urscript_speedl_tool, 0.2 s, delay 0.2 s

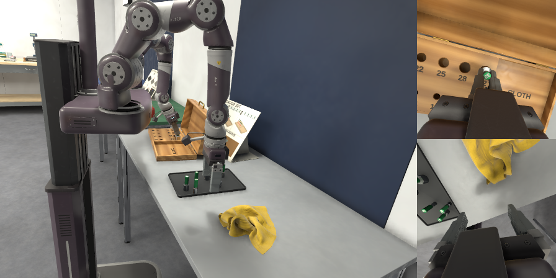R 44 410 755, -1 100 0, 23 0 -97, 94. L -139 488 1439, 39 91 15, 36 0 -93, 15. Base. Camera 562, 3 34 94, 100 -9 0

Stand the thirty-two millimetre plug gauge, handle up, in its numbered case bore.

speedl(in_tool([0.000, 0.000, 0.000, 0.00, 0.00, 0.00]), a=5) # right
rq_move(0) # right
speedl(in_tool([-0.012, 0.001, 0.021, 0.00, 0.00, 0.00]), a=5) # left
rq_move(255) # left
set_base([0.000, 0.000, 0.00])
